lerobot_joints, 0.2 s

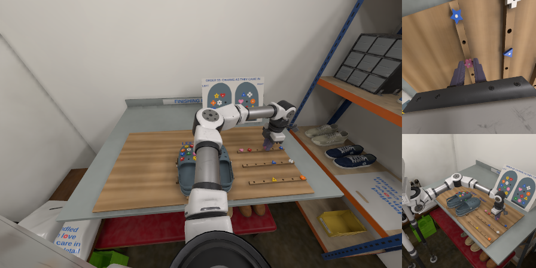R joints -24 100 99 78 79 84 14, 823 -154 50, 0 0 -100, -92 -39 0, 20. Torso joints 651. Base. Camera 250 26 570, 71 23 -66, 31 -95 0
{"j1.pos": -23.7, "j2.pos": 99.7, "j3.pos": 98.8, "j4.pos": 78.1, "j5.pos": 78.8, "j6.pos": 83.7, "j7.pos": 14.2, "grip.pos": 18, "t1.pos": 651.2, "forward.pos": 0.0, "left.pos": 0.0, "turn_left.pos": 0.0}

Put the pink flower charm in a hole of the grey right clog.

{"j1.pos": -28.8, "j2.pos": 101.5, "j3.pos": 97.0, "j4.pos": 83.9, "j5.pos": 77.1, "j6.pos": 84.5, "j7.pos": 13.5, "grip.pos": 0, "t1.pos": 651.2, "forward.pos": 0.0, "left.pos": 0.0, "turn_left.pos": 0.0}
